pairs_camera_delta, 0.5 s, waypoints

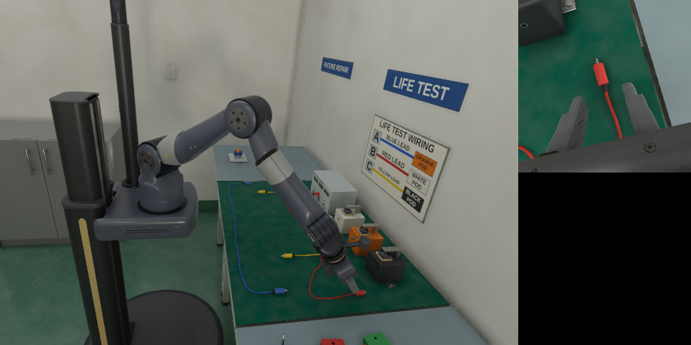R 259 313 858, 46 76 45, 20 41 -89, 40. Base. Camera 665, 8 -91 -40

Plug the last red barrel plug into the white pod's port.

position x=+13 y=+9 z=+8 rotation rx=+0.0 ry=-1.7 rz=-0.6 grip=-5 | base forward=+0 left=+0 turn_left=+0.0
